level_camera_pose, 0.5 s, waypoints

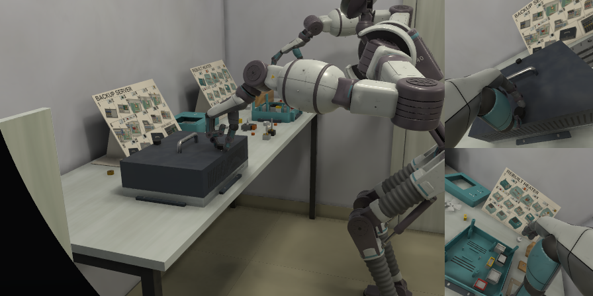R 338 312 2397, 0 100 0, -92 0 39, 119, tips 21 -28 143, 30 144 145, 6 145 145. L -16 406 1394, -5 100 1, 99 5 -14, 3, tips 10 -42 153, 35 -76 155, 9 -55 88. Base. Camera 1325, -1 29 96, 100 4 0
R584578849500600500408500539119t500500500i500500500m500500500 L496602598495600501599505486003t500500500i500500500m500500500 B500500500

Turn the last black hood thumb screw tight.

Rm500499501 L496602598495600501599505486002t493500500i506499500m500500499
